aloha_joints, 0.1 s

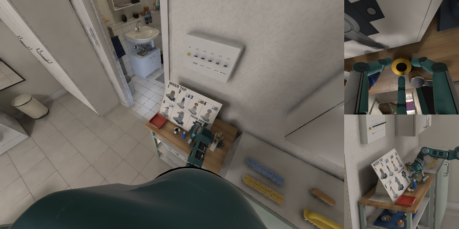R joints 2 11 88 24 -67 141, 502 29 906, 0 0 -100, -83 -56 0, 52, tips 0 -35 152, 29 17 152, -30 17 152. Torso joints 825. Base. Camera 98 29 1712, 55 23 -80, 39 -92 0
[0.031, 0.193, 1.530, 0.424, -1.163, 2.459, 0.35, 0.000, -0.035, 0.152, 0.029, 0.017, 0.152, -0.030, 0.017, 0.152, 0.825, 0.000, 0.000, 0.000]

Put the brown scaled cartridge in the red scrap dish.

[0.028, 0.159, 1.620, 0.416, -1.166, 2.463, 0.38, 0.000, -0.036, 0.152, 0.031, 0.018, 0.152, -0.031, 0.018, 0.152, 0.825, 0.000, 0.000, 0.000]
